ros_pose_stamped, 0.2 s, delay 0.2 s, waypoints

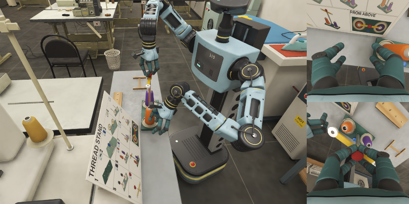R 426 -54 299, 0 1 -100, 20 -98 -1, 0, tips 20 -8 130, 19 8 130, -19 9 130, -19 -9 131. L 482 141 131, 44 -11 -89, -22 -97 1, 61, tips 19 39 131, 19 -39 131, -19 -39 131, -19 39 131. Base. Camera 725 631 754, -32 -68 -66, -91 42 1
right_pose: {position: {x: 0.4259, y: -0.0542, z: 0.2992}, orientation: {x: -0.995, y: -0.103, z: 0.000, w: 0.003}}
right_gripper: {position: 0.0000}
right_thumb: {thumb_x: 0.0197, thumb_y: -0.0075, thumb_z: 0.1299}
right_index: {index_x: 0.0186, index_y: 0.0081, index_z: 0.1300}
right_middle: {middle_x: -0.0186, middle_y: 0.0087, middle_z: 0.1301}
right_ring: {ring_x: -0.0186, ring_y: -0.0093, ring_z: 0.1306}
left_pose: {position: {x: 0.4822, y: 0.1411, z: 0.1312}, orientation: {x: 0.967, y: -0.109, z: 0.229, w: 0.029}}
left_gripper: {position: 0.0615}
left_thumb: {thumb_x: 0.0188, thumb_y: 0.0389, thumb_z: 0.1307}
left_index: {index_x: 0.0186, index_y: -0.0388, index_z: 0.1308}
left_middle: {middle_x: -0.0186, middle_y: -0.0392, middle_z: 0.1310}
left_ring: {ring_x: -0.0186, ring_y: 0.0388, ring_z: 0.1311}
base: {forward: 0.0000, left: 0.0000, turn_left: 0.000}

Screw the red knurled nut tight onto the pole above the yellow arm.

right_pose: {position: {x: 0.4257, y: -0.0547, z: 0.3005}, orientation: {x: -0.994, y: -0.106, z: 0.000, w: 0.003}}
right_gripper: {position: 0.0245}
right_thumb: {thumb_x: 0.0184, thumb_y: -0.0209, thumb_z: 0.1310}
right_index: {index_x: 0.0186, index_y: 0.0191, index_z: 0.1310}
right_middle: {middle_x: -0.0186, middle_y: 0.0187, middle_z: 0.1311}
right_ring: {ring_x: -0.0186, ring_y: -0.0206, ring_z: 0.1314}
left_pose: {position: {x: 0.4820, y: 0.1404, z: 0.1315}, orientation: {x: 0.967, y: -0.109, z: 0.229, w: 0.029}}
left_gripper: {position: 0.0618}
left_index: {index_x: 0.0186, index_y: -0.0400, index_z: 0.1308}
left_middle: {middle_x: -0.0186, middle_y: -0.0396, middle_z: 0.1313}
left_ring: {ring_x: -0.0186, ring_y: 0.0394, ring_z: 0.1312}
base: {forward: -0.0001, left: 0.0000, turn_left: 0.000}
